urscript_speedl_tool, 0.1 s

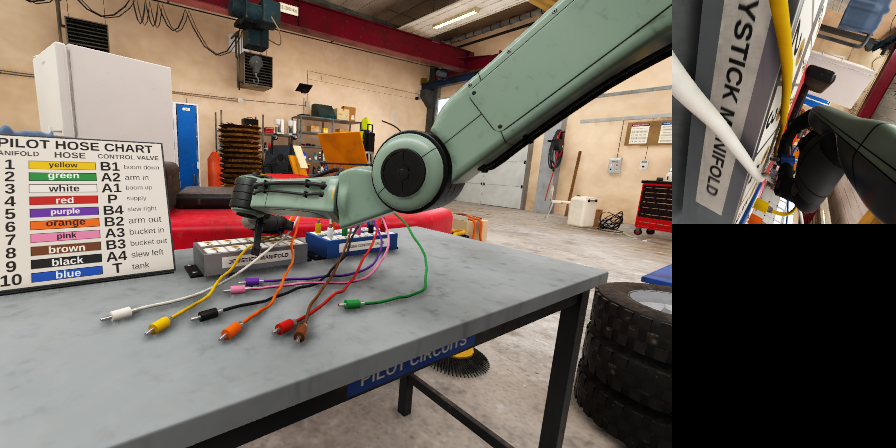R -137 174 882, 55 36 75, -81 3 58, 1, tips 18 39 128, 30 65 132, 8 55 74, -14 52 66. Camera 1100, 1 18 98, 100 -4 0

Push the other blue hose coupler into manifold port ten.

speedl(in_tool([0.000, 0.000, 0.000, 0.00, 0.00, 0.00]), a=5)
rq_move(255)
set_thumb([0.004, 0.011, -0.001])
set_index([0.000, 0.000, 0.000])
set_middle([0.000, 0.000, 0.000])
set_ring([0.000, 0.000, 0.011])
